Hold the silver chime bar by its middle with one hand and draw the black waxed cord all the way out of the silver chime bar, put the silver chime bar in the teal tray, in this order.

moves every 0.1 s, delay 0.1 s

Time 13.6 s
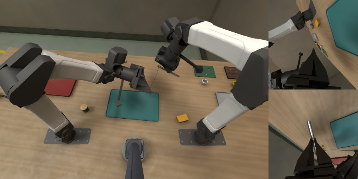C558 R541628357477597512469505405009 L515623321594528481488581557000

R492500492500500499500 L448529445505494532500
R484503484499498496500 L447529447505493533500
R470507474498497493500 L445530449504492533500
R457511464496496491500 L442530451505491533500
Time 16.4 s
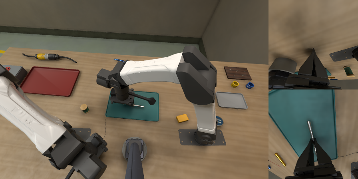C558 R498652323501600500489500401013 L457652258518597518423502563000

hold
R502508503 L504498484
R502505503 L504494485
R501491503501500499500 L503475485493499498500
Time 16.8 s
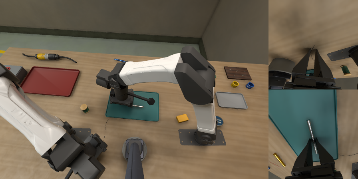C558 R498652324500600500488500401017 L456652259516597520421500562017

R501475504501500500512 L502453487493499497512
R504457505 L501434490
R508442508502500501524 L497427496
R521438508502499501500 L490446503
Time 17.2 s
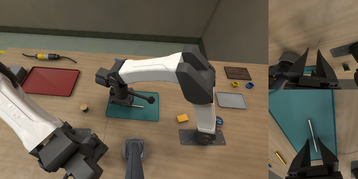C558 R498649324501600500489500401039 L459640254521597513422509561029

R536441508501499499509 L485470508
R545454505
R545469504499498496500
R536484501
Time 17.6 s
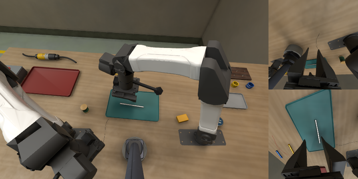C558 R504633327498600501488501401050 L457630256520597514421507561029

L496496499499500501500
R515498498499498496500
hold
L499496497
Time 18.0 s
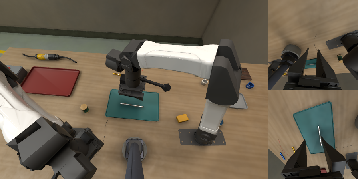C558 R510631327502600499489500401050 L456630256518597515421505561029

hold
hold
hold
hold
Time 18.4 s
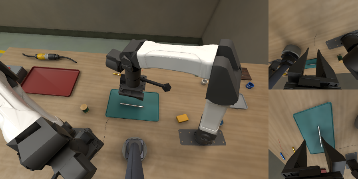C558 R510631327502600499489499401050 L456630256518597515421505561029

hold
hold
hold
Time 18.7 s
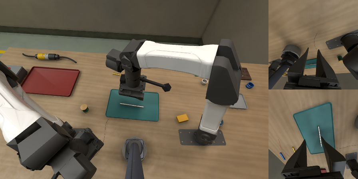C558 R511631327502600499489499401050 L456630256518597515421505561029

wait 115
R504497501
done
